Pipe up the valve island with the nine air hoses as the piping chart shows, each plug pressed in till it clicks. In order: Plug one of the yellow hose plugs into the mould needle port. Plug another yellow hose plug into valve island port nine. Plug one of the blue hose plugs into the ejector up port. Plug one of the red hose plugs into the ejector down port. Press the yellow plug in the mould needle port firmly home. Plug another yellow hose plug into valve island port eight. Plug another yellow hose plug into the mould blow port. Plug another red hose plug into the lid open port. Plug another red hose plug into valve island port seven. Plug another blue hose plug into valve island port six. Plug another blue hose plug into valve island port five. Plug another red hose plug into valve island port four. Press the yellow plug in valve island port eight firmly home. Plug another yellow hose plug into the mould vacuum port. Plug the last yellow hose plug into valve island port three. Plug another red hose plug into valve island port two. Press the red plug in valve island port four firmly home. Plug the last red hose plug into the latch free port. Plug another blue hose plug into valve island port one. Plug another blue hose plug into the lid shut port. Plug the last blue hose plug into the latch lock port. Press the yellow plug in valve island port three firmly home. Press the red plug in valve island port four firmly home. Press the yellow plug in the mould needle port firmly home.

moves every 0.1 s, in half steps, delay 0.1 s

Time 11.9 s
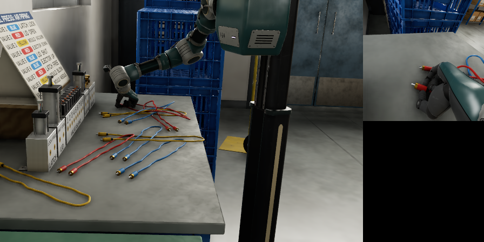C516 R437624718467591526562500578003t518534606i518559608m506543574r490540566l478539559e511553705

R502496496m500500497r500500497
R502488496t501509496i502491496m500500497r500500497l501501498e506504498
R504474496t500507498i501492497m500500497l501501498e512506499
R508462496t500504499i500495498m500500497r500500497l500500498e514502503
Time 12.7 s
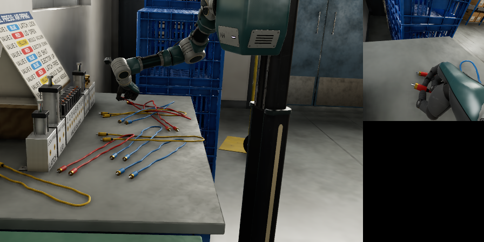C516 R438615717467591526562500578002t518534606i519558608m506543566r490540559l479540553e514552706

hold
Rm500501498r500501499l500501499
hold
hold
R495500518500502500500t501505498i501494497m500501500r500501500
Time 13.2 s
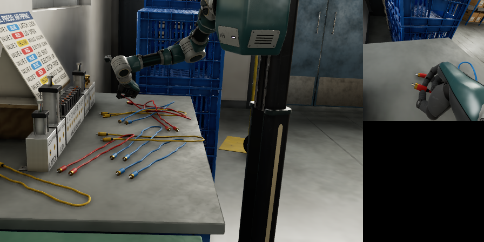C516 R438613716467591526562500578002t518534606i519558608m506544563r490542557l478542552e514551707

R484500539498504498500t501509495i502490494m500500501
R475502563496506496500t501513493i502487492
R469504573496506496500r499501499
R466508580496506494500t502515492i501486492m500500499e460488494
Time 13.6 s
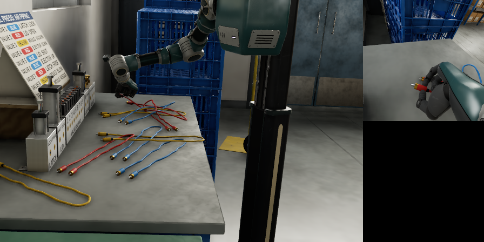C516 R436614723469592526564500577002t518534606i520557607m506544564r490542557l478542551e512550707

R468510581496506494500t503518490i497485490e454490490
R473520571t505521488i498483489m500501499e455498484
R479530553498504498500t505523486i502480486
R489538529t506525483i504478483
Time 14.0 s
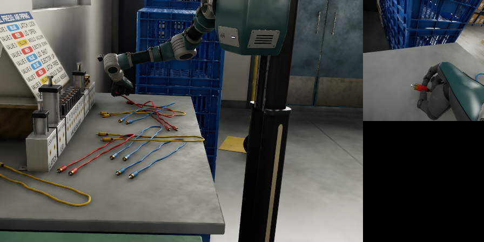C516 R429617739474593524567500574001t516535606i520557607m506545563r490543556l478542551e504549705

R498538510t506527480i506475480
R504526498
Rt504523484i505478484l500500499
Rt503519488i504481488m500501498r500501498l500501498
